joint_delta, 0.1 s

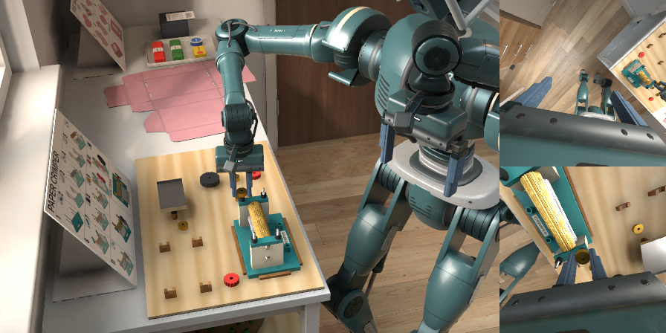R joints 74 69 -90 123 -103 81 5, 360 -285 131, -1 -1 -100, 76 -65 0, 24. L joints 138 44 -107 96 -55 104 -129, 405 217 478, 0 0 -100, 0 -100 0, 110. Torso joints 415. Base. Camera 1103 657 1065, -51 -63 -58, -75 66 -4

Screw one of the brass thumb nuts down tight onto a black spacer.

R482501522499500506770490 L500500500500500500500500 B500500500
